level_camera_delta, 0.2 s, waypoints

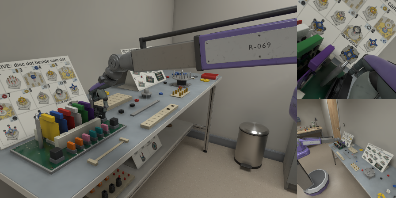R -214 327 848, 1 100 -3, -86 2 51, 31, tips 14 10 123, 15 79 123, 7 32 70, -8 29 64, -17 31 56. Base. Camera 394, 1 32 95, 100 -2 0

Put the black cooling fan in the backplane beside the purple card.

R500503499500500500485t500521496i502479498m500500500r500500498l501499501 B500500500
